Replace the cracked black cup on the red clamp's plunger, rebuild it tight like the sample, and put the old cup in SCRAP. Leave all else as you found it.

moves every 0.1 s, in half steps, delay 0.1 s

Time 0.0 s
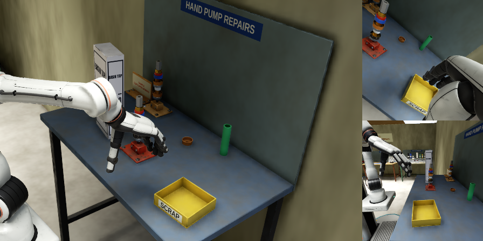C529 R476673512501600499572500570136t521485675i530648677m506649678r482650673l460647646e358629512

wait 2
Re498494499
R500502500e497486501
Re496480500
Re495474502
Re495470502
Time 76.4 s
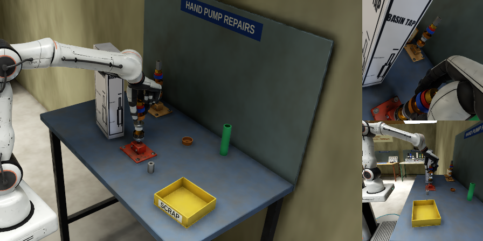C529 R474685607501600500535499594038t522536677i534595678m509597677r486561580l468560572e384601515

R498450499
R498452499
R498452499
R501454498
R501458498
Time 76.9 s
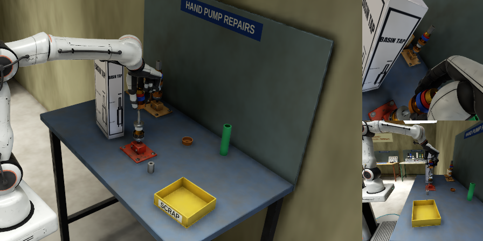C529 R474673607501600500535499594038t522536677i534595678m509597677r486561580l468560572e383601514

R499466497
R498478499
hold
hold
hold
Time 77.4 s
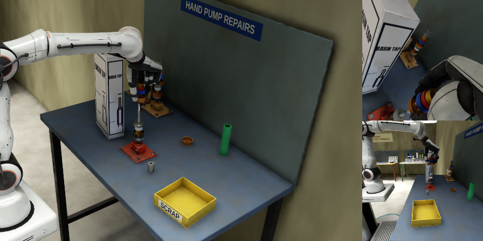C529 R474667607501600500535499594038t522536677i534595678m509597677r486561580l468560572e383601514

R499498497
hold
R499498497
R499498497
hold
R499498497
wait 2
R505492498
R511490496
R516488494
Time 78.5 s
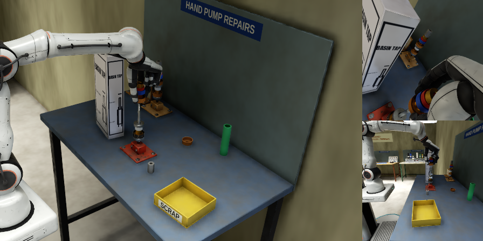C529 R475667607501600500535499594038t522536677i534595678m509597677r486561580l468560572e383601514

R520488494
R525486494
R525490494
R527496495
R525502494
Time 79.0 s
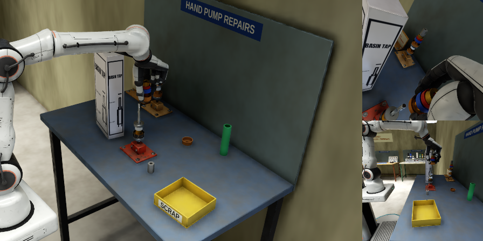C529 R481665605501600500535500594038t522536677i534595678m509597677r486561580l468560572e387602516

R525508494
R523514493t500515497i498490498
R522520495
R520526496
R518532495
